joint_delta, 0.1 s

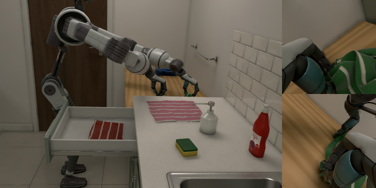R joints 93 65 -104 118 27 -49 74, 643 -275 858, 6 1 -100, 99 11 7, 0, tips 23 50 150, 29 70 153, 6 71 153. L joints 88 -10 -85 37 44 -47 43, 906 -266 837, 4 -2 -100, -95 30 -4, 26, tips 21 -35 153, 30 -81 155, 6 -81 154. Torso joints 508. Base. Camera 31 -2035 1503, 25 91 -33, 97 -25 5

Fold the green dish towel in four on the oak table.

R500500500500500500500499t500503499i500498499m500500500 L495495500488497509497501t500500500i500500500m500500500 B500500500
